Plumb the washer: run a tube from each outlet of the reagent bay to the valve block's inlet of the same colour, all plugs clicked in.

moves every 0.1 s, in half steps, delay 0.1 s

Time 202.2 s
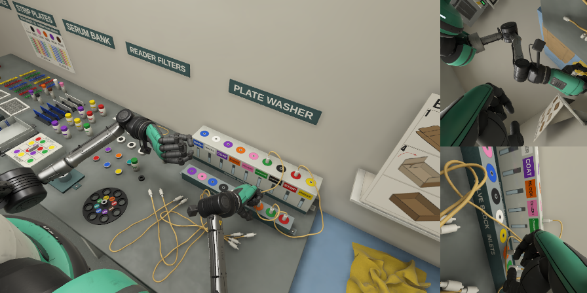C545 R538669351560579484528498596006t518532607i518562608m506543574r490540566l478540559e505647252 L488619368600491504496500600006t517468606i518438608m506456574r490460566l479461559e376642345

R499498487520588531500e466502565
R499500487524588527500e495492551
R500498486528590520500e496492541
R501496484531590517500e475498537
R500496483534588511500e459502533
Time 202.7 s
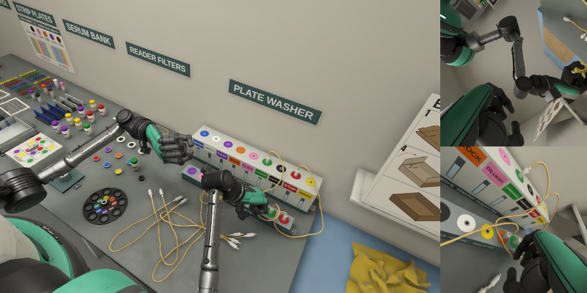C545 R535670346516595471589499545006t518532607i518562608m506543574r490540566l478540559e497648267 L488619368600491504496500600006t517468606i518438608m506456574r490460566l479461559e376642345

R497498483534588506500e453504527
R496504484535588498500e451506521
R496510484538586493500e449506514
R496526484541584484500e462510496
R494542483542582477500e480510480
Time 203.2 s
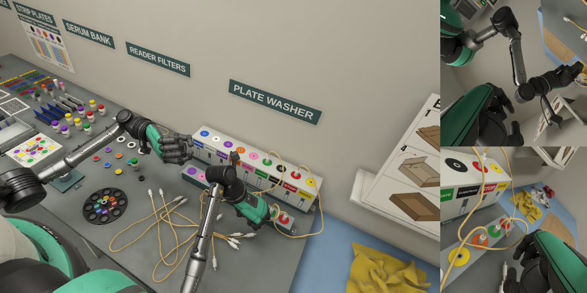C545 R534671343501600500595499468006t518532607i518562608m506543574r490540566l478540559e485649273 L488619368600491504496500600006t517468606i518438608m506456574r490460566l479461559e376642345

R494552483541578470500e484510479
R494554486535572467500e490504484
R494544492525554472500e493502496
R499528496517536480500e501500501
R500514497508518491500e503500503
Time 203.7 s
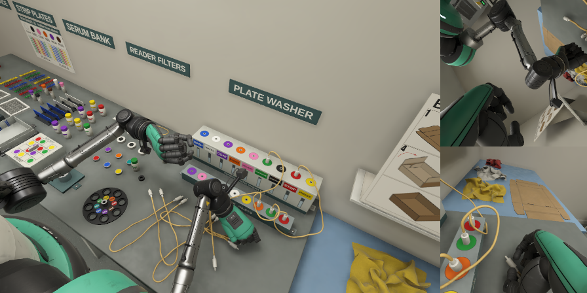C545 R534682340535591523556499417006t518532607i518562608m506543574r490540566l478540559e481651269 L488619368600491504496500600006t517468606i518438608m506456574r490460566l479461559e376642345

R501502499503506497500
hold
hold
R494504494500508500500
R490508490500516500500e503498506
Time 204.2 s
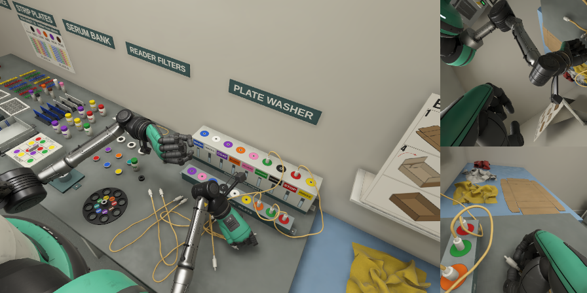C545 R534684340541588523549500413006t518532607i518562608m506543574r490540566l478540559e481651270 L488619368600491504496500600006t517468606i518438608m506456574r490460566l479461559e376642345

R490510487500518500500e507496507
R493510487499516501500e507496507
R496512493499510501500e501498504
R499516499500504500500
R499514501
